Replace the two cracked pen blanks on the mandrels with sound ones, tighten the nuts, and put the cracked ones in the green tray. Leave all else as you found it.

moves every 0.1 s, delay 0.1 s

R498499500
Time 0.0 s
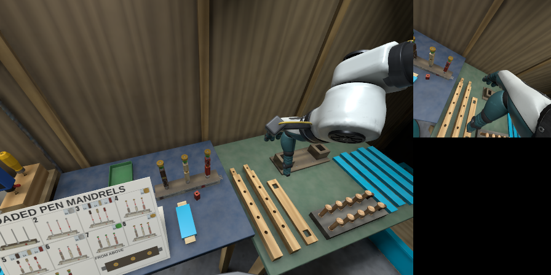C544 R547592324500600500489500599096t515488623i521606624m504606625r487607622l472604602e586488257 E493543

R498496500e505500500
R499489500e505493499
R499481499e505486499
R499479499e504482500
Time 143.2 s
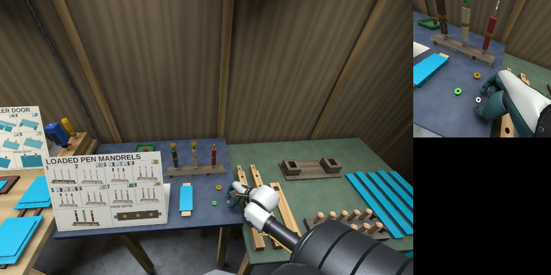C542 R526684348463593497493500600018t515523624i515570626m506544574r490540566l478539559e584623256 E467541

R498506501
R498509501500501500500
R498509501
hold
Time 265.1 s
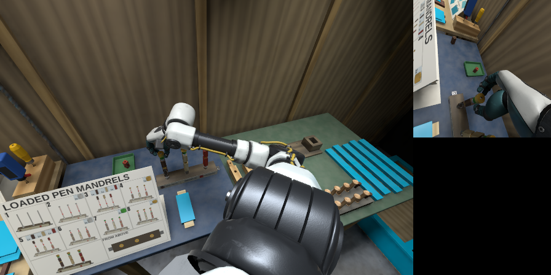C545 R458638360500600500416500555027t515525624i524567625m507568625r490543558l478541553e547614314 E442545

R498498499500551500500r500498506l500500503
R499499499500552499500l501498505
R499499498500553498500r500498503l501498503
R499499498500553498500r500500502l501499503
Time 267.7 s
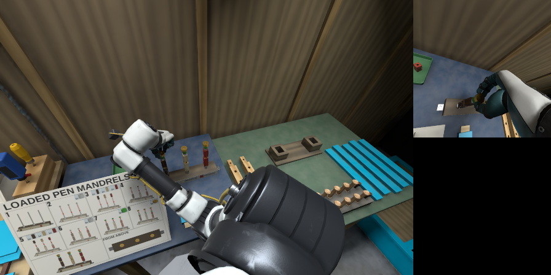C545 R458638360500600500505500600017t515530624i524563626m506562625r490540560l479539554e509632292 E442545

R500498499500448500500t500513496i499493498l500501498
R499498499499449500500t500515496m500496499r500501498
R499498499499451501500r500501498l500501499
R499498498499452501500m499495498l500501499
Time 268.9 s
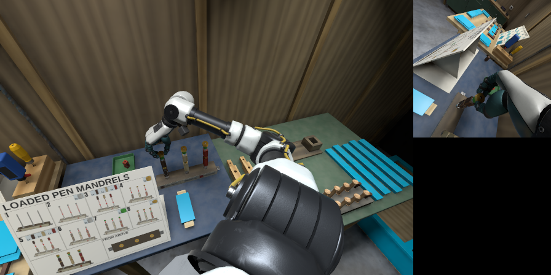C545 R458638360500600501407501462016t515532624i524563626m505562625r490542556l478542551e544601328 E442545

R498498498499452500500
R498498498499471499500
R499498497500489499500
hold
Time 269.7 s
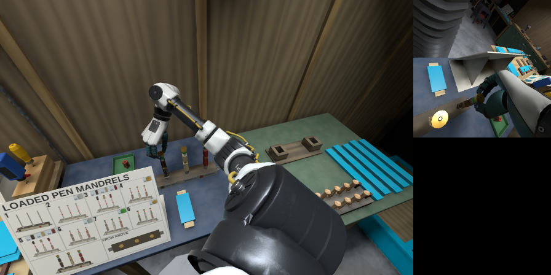C545 R458638359500600500447500415016t515530624i523562625m506562625r490542556l478542551e522607327 E442545

R500498499501527499500t501498500i500503500m499503500
R501499499501542499500t501497500i500505500m500505500
R501499499500550500500t501497500
R501499498500551501500
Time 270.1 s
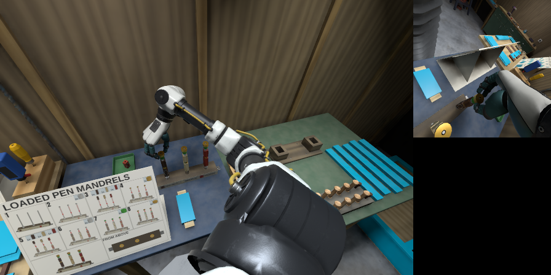C545 R458638360501600501422501437023t516527625i524565625m505564625r490542556l478542551e534605328 E442545

R500498498500549501500t500499500i500502500m500501500r500500503l500499503
R500499498500548501500t499500500m501501501r500499504
R499499499500546501500m501501501r500497504l501498506
R498499499500547500500m501501500r500499505l500499503
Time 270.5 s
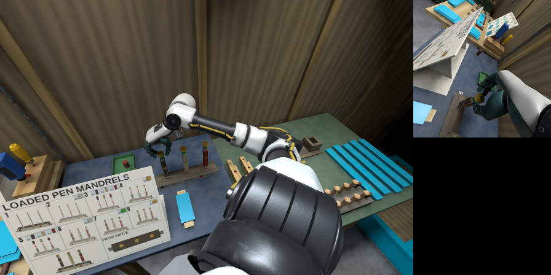C545 R458638360500600500400500507028t516525625i524569625m506567625r490542559l478541554e554598325 E442545

R498499499501548500500m500501500r500499505l500500503
R498499499501550500500l500500502
R499499500501550500500
R499499499500551499500r500500502l501499502
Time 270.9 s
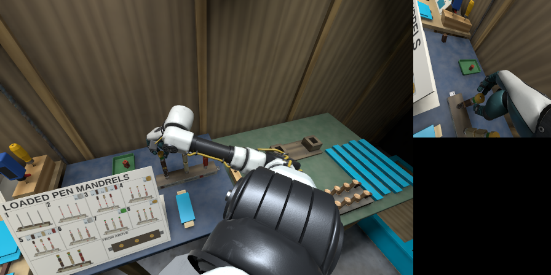C545 R458638360499600500419500559028t515525625i524569625m506568625r490540565l478540557e548613315 E442545

R499499499500551499500
R499499498500552499500
R500500499500553498500
R500500498500554498500
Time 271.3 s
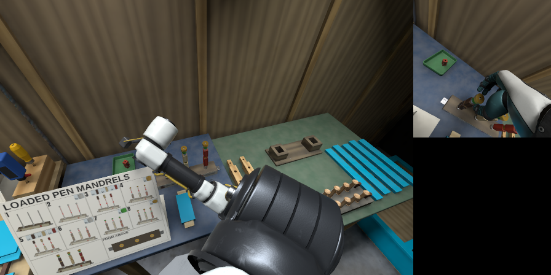C545 R458638360498600500476500597029t515525625i524569625m506568625r490540566l479539559e521631297 E442545

R500499498500553498500
R499498498500540499500
R499498498500520499500
hold
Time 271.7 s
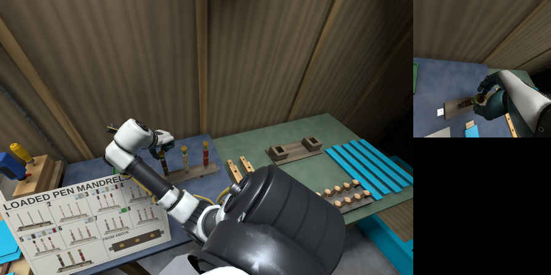C545 R458638360499600501542500591029t515525625i524569625m506568625r490540566l479539559e499630291 E442545

hold
hold
hold
Rt500504500i500498500m500498500
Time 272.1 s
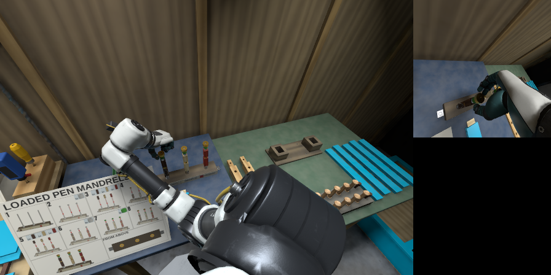C545 R458638360500600500546500589029t515525625i524569625m506568625r490540566l479539559e497630290 E442545

Rt500506500i500495500m500495500
Rt500506500i500495500m500495500
Rt500505500i500495500m500495500
Rt500501500i500495500m500500499
Rt500505498i500498499m500498498r500500499
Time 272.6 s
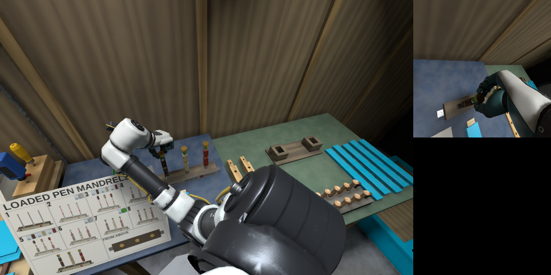C545 R458638360500600500546500589019t516530625i524563626m506565625r490540566l479539559e497630290 E442545

Rt500511497i499497499m500495498r500500497l500501498
Ri499496498l501500497
Rt501510497r500500497l501500497
R501498499500485500500m500495498r500500497l501500498
R501498500500464500500r500500497l500500498
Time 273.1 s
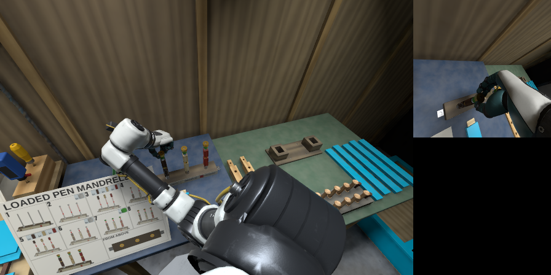C545 R458638360500600500545500589017t515532624i524563625m506564625r491540563l479539556e499630290 E442545

R501498500500449500500t500510497r500500497l500500498
R501498500500444500500t500511497i499496499r500500497l500500498
R500498500501445500500t500513496i499495499m500495499r500500497l500501498
R500498500501448500500t500515496r499501498l500501498
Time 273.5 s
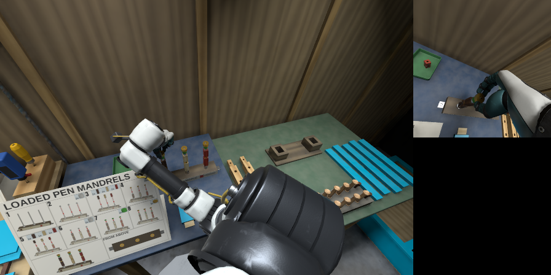C545 R458638361500600500489500599017t516531624i524563625m506563625r491540560l479539554e515632294 E442545

R499498499500449500500m500495498r499501498
R499498499499450500500t499515495m500495498l500501499
R499498499499451501500t498515495r500501499l500501499
R499498499499453501500i499494498
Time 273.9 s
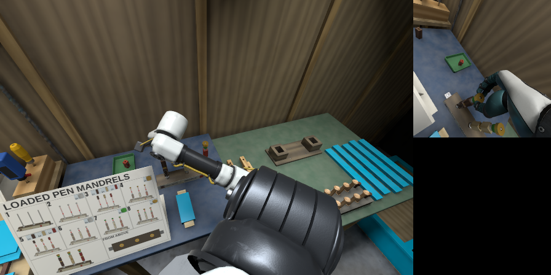C545 R458638360501600501427500569016t517531624i524563625m506563625r490541557l479541552e543619311 E442545

R499498499499453501500
R499498499499454501500m500493498r500502499
R499499499500456500500
R499499499500455500500
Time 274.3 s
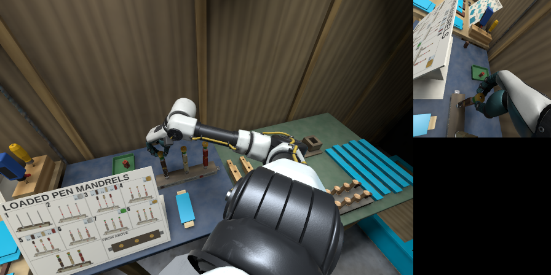C545 R458638360501600500401501511016t515532624i524563625m506564625r490542556l478541551e554599325 E442545

R499498499499453500500
R499498499499449500500
R499499499500447500500
R499498498500449500500
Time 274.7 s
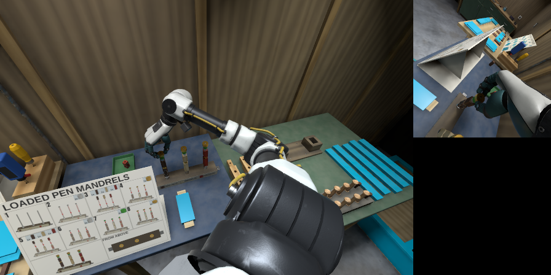C545 R458638360500600500419500442016t515532624i524563625m506564625r490543556l478541551e533605328 E442545

R499498498500467500500
hold
hold
R500498498t500514496i499495499m500495498
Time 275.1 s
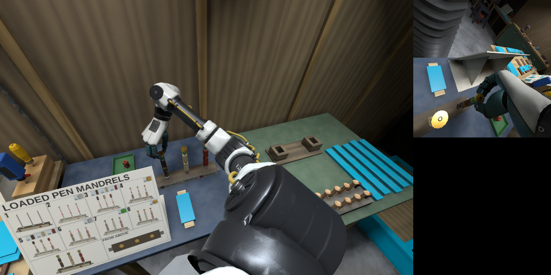C545 R458638360499600500447499415016t516531624i524562625m506563625r490543556l478541551e523607328 E442545

R500498498500507499500t500507498i500498499m500497499
R499498498500515499500t500499500i500501500m500501500
R500498498501531499500t500498500i500503500m500503500
R500499499501544500500t500497500i500505500m500505500
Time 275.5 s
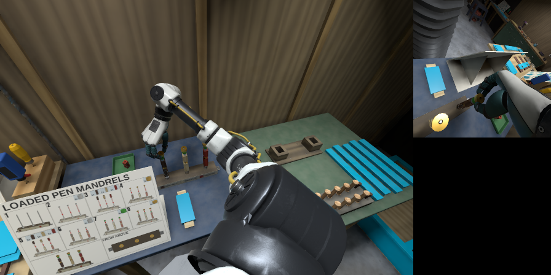C545 R458638359500600499440500420018t515529624i524562625m506563625r490543556l478541551e525607328 E442545

R502499499501550500500t501498500
R501498499500550501500i500502500
R500498498500548501500m500501500r500499502l500499502
R499499498500547501500t500499500i500501501r500497503l500499504
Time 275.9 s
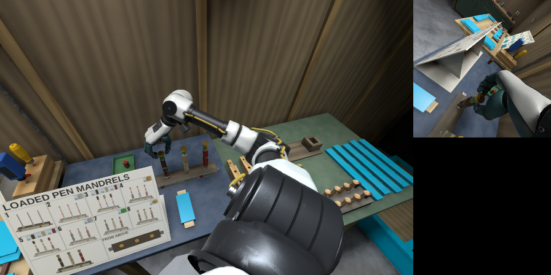C545 R458638360501600500405501470026t516526625i524567625m506568625r490543556l478541551e546601327 E442545

R498499499501546501500r500498506l500499503
R498498499501547500500r500499504l501499505
R498499499501548500500t499500500
R498499499501550500500r500500502l501499504
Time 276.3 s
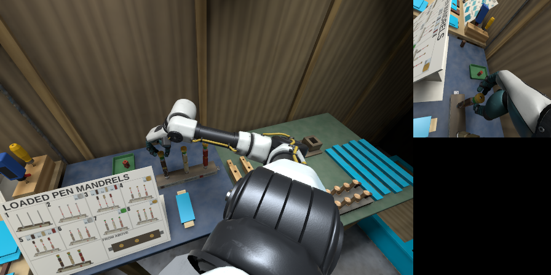C545 R458638360500600499405501532028t516525625i524568626m506568625r490540561l478540556e554602322 E442545

R499499500501550500500r500500502l500500502
R499498500501550499500r500500502
R499499499500551499500r500500502
R499499498500552499500r500500502
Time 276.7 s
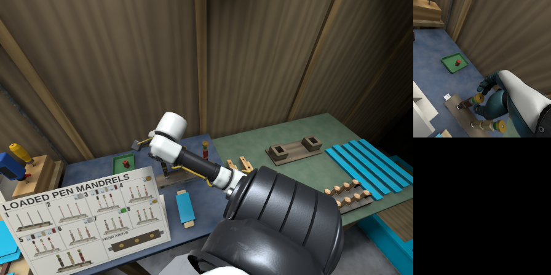C545 R458638360499600500454500589028t515525625i524568626m506568625r490540564l479539559e526629300 E442545

R500500498500554499500
R500499499500554498500
R500499499500552498500
R499498499500535498500
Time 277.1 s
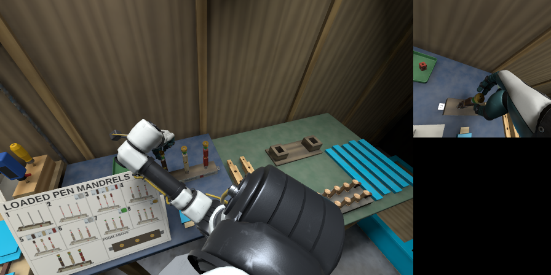C545 R458638360499600500517500599028t515525625i524568626m506568625r490540566l479539559e506632291 E442545

R499498498500516499500
hold
hold
hold
